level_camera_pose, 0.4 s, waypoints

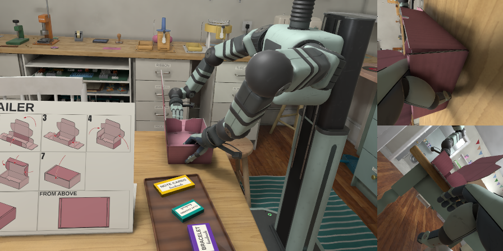R -8 585 1277, 4 81 -59, 5 -59 -81, 62, tips 12 2 104, 18 76 105, 4 76 105, -10 77 102. L 28 516 868, -55 83 -11, 19 0 -98, 4, tips 10 -31 104, 14 -47 104, 4 -49 104, -10 -49 102. Base. Camera 1271, 2 41 91, 100 -6 0
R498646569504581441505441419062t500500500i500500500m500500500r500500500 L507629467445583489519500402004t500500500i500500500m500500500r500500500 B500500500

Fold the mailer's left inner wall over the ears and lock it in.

R498646569504581441506441419062 L507630467444582489519500402000t505475488i503513494m499503498r500505498
